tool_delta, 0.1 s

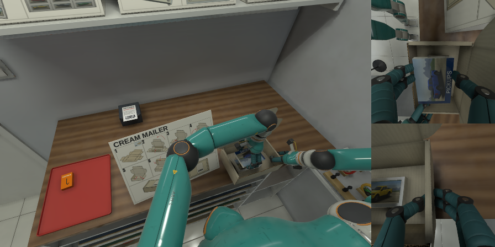R 443 728 414, -23 83 52, 95 6 32, 3, tips 0 -13 143, 12 7 145, -12 7 145. L 267 644 365, 1 100 -1, -27 2 96, 69, tips 0 44 146, 12 -43 147, -12 -41 146. Base. Camera 1605, 1 76 65, 100 -1 0

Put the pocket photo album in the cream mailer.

R500500500500500500497t500526485i500483492m500478488 L470515520499499497485t500479497i500518498m500517498 B500500500
